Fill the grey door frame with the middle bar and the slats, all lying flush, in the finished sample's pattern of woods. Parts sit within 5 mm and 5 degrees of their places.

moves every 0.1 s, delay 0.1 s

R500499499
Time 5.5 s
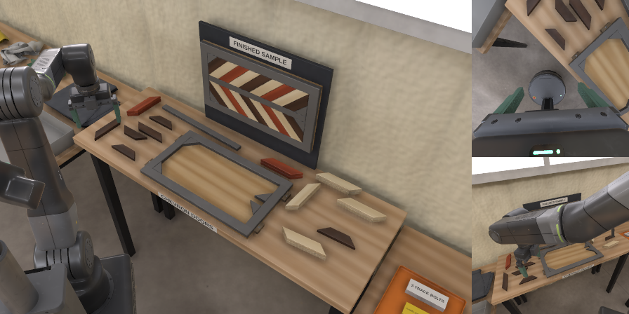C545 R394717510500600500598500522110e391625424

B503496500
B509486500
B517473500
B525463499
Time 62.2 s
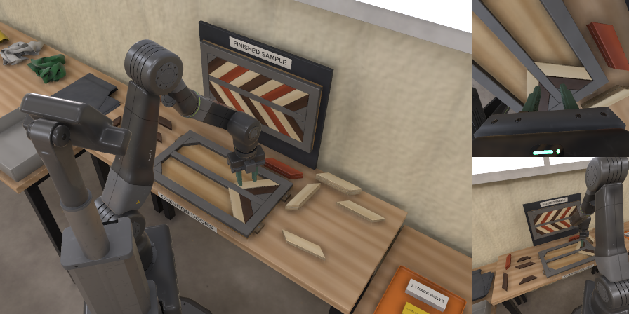C545 R513762493504600502592495540039e458635462

R530499532502481497500
R530499532502481497500
R529500532503482497500
R527501529503484497500
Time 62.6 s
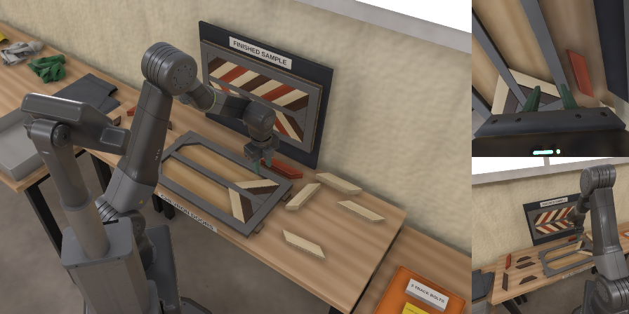C545 R525762505507600505579492561039e464640468

R524503526502486497500
R519507521502488498500
R513510516502491499500
R508510508501495499500
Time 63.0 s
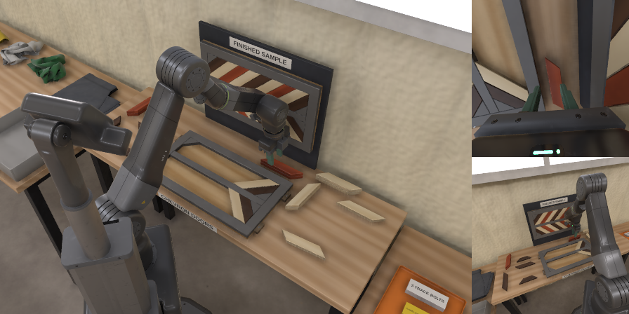C545 R536765518508599510562487577039e471648475

R503509503
R500506500
R499503500
R499501499
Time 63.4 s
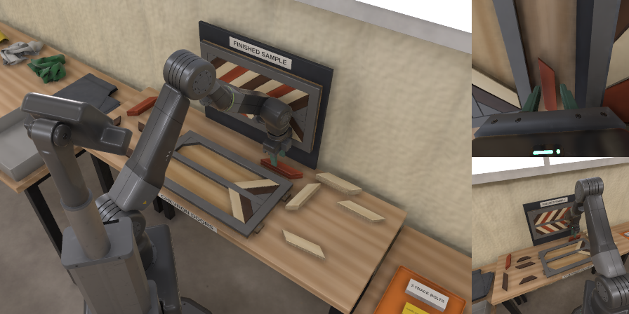C545 R538768520508599511560486579039e473649476

hold
hold
hold
R498501499500499501500
R497504499499499501500
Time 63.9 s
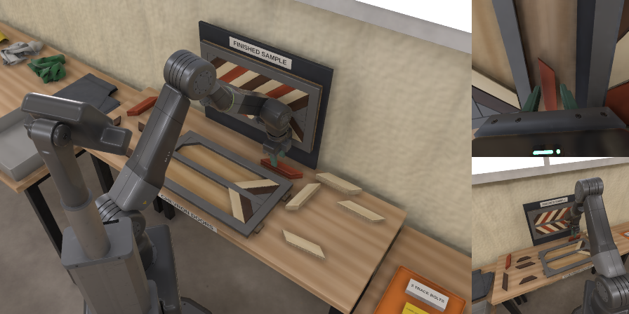C545 R538769520509599511560486579039e473650477

R497508499498500501500
R497510499498500501500
R499509499
R499505500
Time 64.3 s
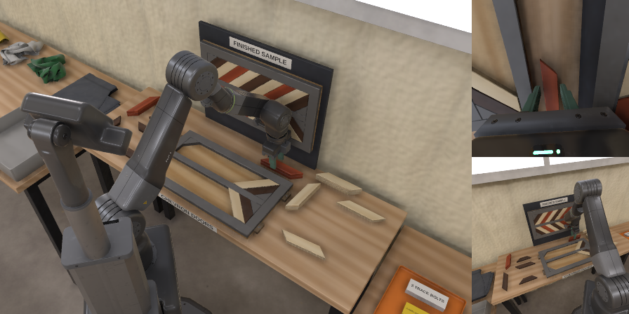C545 R537772520507599509559489580039e475652479

R499502499
R499500499
hold
R499499499500500500481
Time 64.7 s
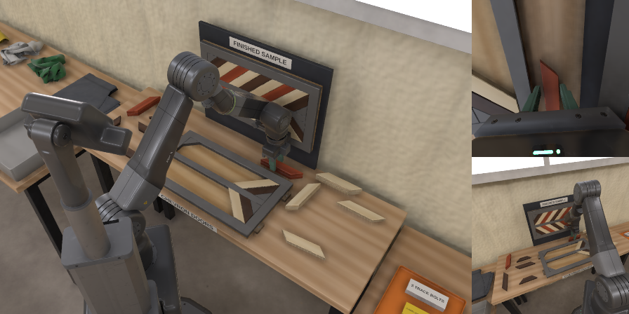C545 R537774520507599509559489580039e475652479

hold
hold
hold
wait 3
R500495500
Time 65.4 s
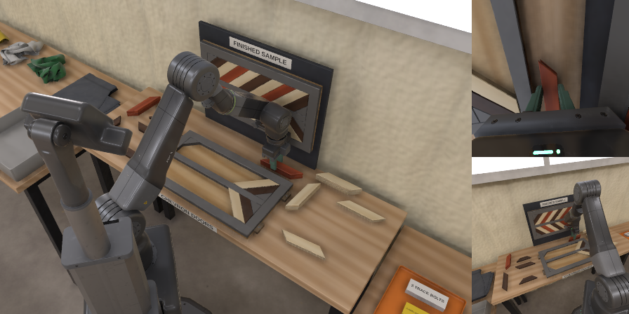C545 R537774520507599508559489580030e475652479

R499489499
R495480496500502500500
R489475492500505500500
R478477485500510500500
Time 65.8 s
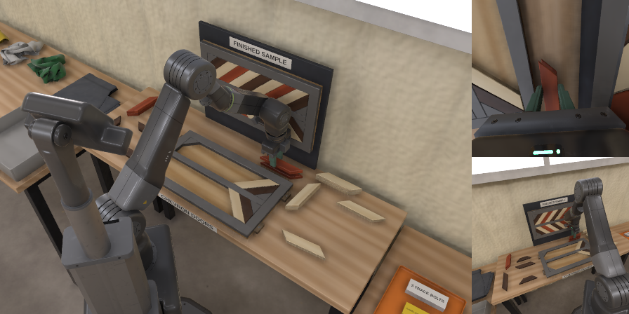C545 R536768519507599508561489579030e473650477

R469484478500515500500
R464491474500517500500
R463496473500518500500
R463499473500518500500
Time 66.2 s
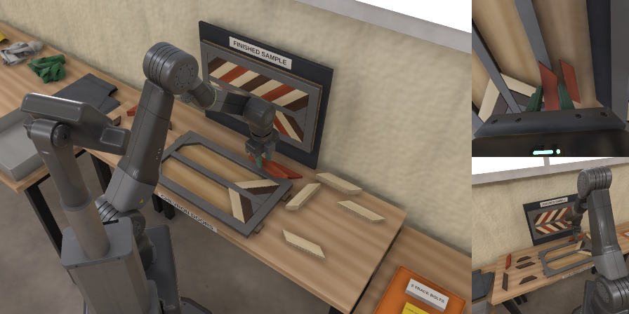C545 R521762508509599507579489560030e460638468

R463500473500518501500
R462499473500518501500
R463499474500517500500
R464501475500517500500
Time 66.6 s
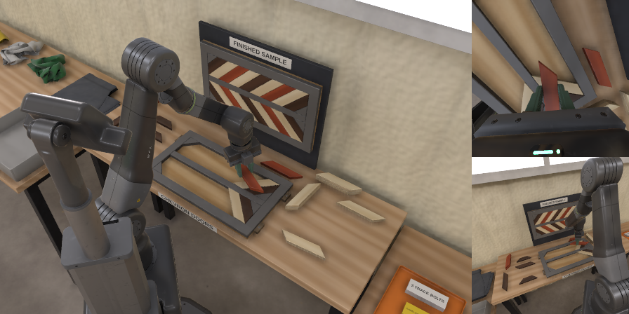C545 R507762497510599505591489540030e453633462

R467503476499516500500
R472506480499513500500
R477510484500510500500
R485512490500507501500
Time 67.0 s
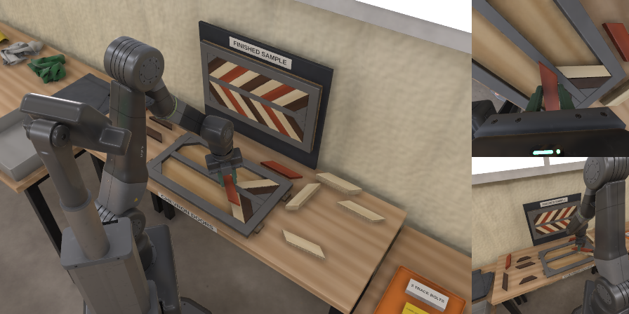C545 R493765487511599502598489518030e445629457

R493512495
R497510498500501500500
R498506499
R499503500
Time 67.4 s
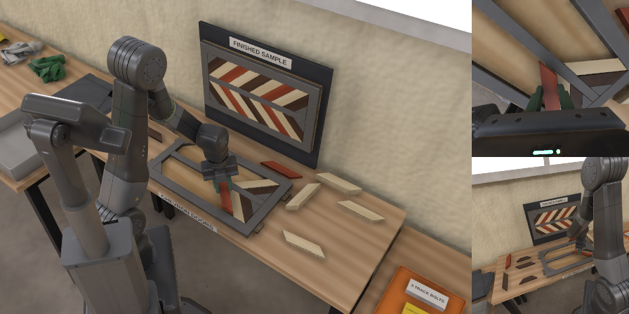C545 R491769486511599501598489515030e447630460

hold
hold
R499500499
hold
hold
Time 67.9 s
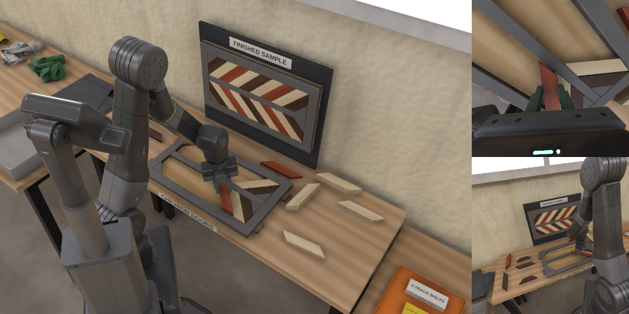C545 R491770486511599501598489515030e447631461

hold
R499501500
R499504501500501500500
R499505501
R500505500
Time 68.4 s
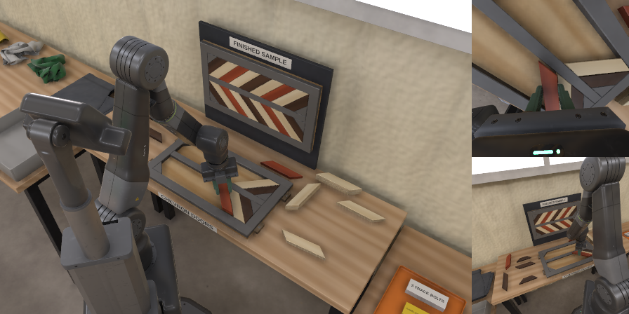C545 R491771486510599501598489514030e448632462

R500505499
R500504498
R500503498
R500502499500500500510
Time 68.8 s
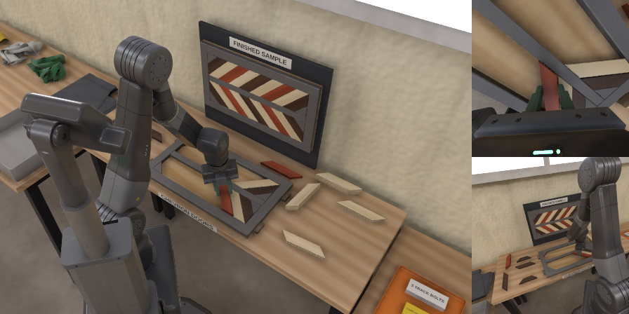C545 R491773486511599501598489514030e450633464

R499501499500500500509
hold
hold
hold
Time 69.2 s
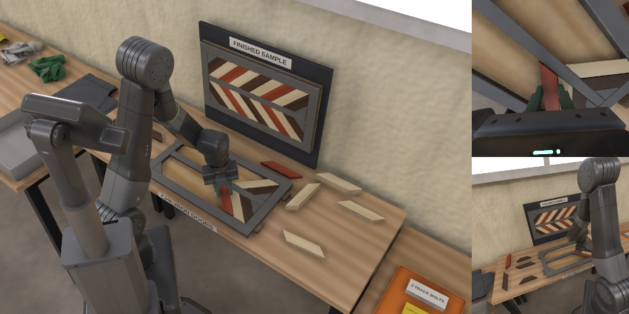C545 R492774486511599501598489514034e450633464

hold
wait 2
R499494500
R499488501
R495480506500501500500
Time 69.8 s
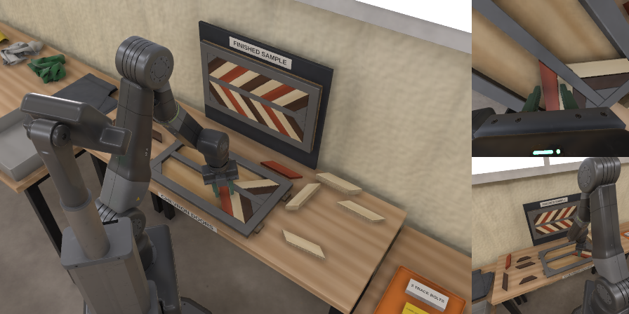C545 R491772486510599501598490514039e448632462

R490475513500503500500
R482478526500505500500
R475485538500507501500
R470493544500509502500
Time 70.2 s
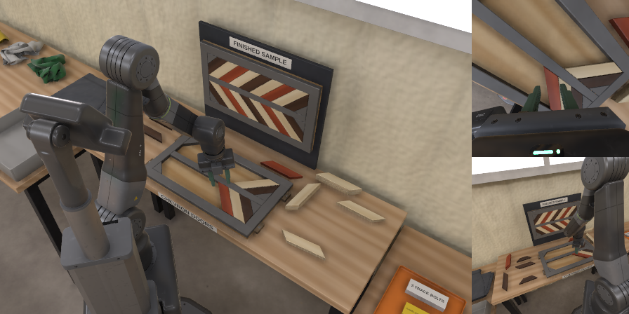C545 R487764492511599501599489510039e442629459

R469497546500509502500
R469500546500509501500
R470500546501509501500
R470500546501509501500
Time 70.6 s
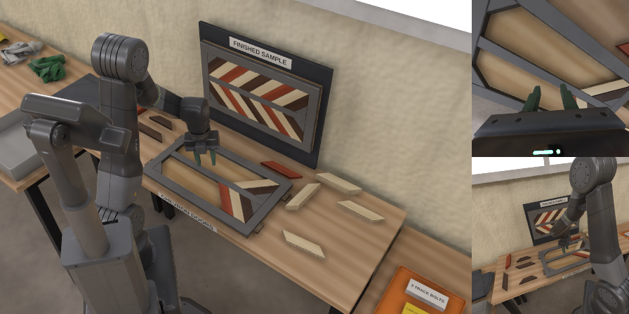C545 R474762512509600499600491497039e436631466

R469500546501509502500
R469500546501509502500
R470500546501509501500
R470500545501509501500
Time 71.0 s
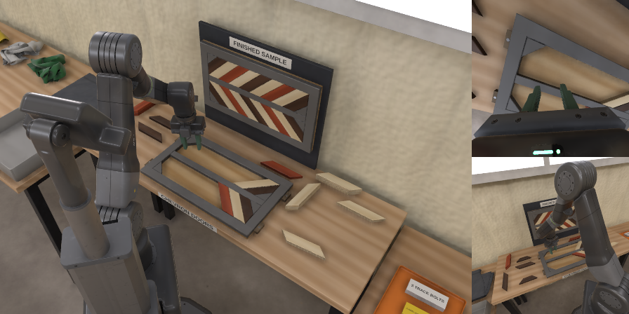C545 R461762532507600499598493483039e430635476

R469500545501508502500
R470499545501508502500
R470499546501509501500
R470499546501509501500
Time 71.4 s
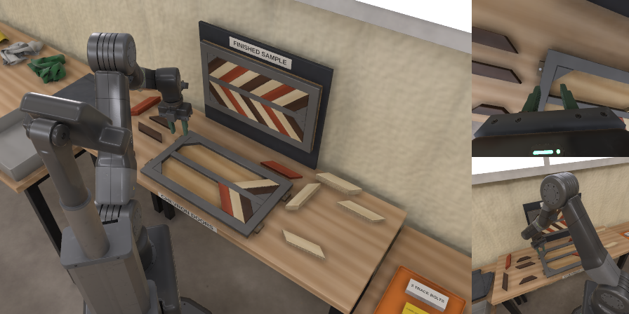C545 R446762554505600498595495469039e423643490

R470499545501509502500
R470499545501509502500
R470500545501509501500
R469500545501508501500
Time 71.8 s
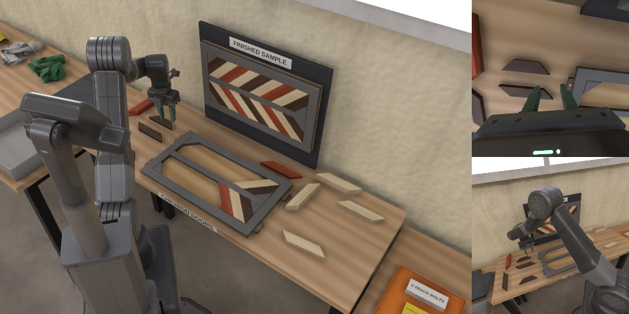C545 R434762572503600498590496457039e419650498

R470499545501508501500
R470499545501509501500
R471500545501509501500
R473502542501508501500
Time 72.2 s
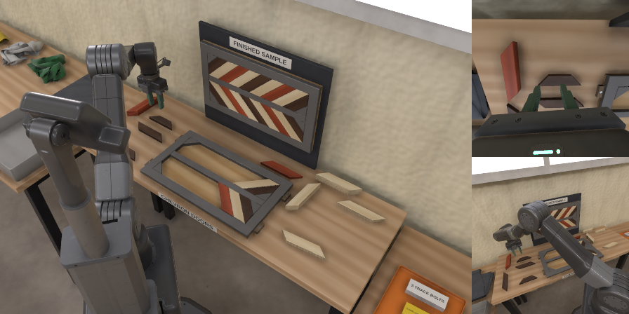C545 R421762592502600498584497446039e412663510

R476505537502507501500
R481508528502505501500
R487511519501504501500
R493512510
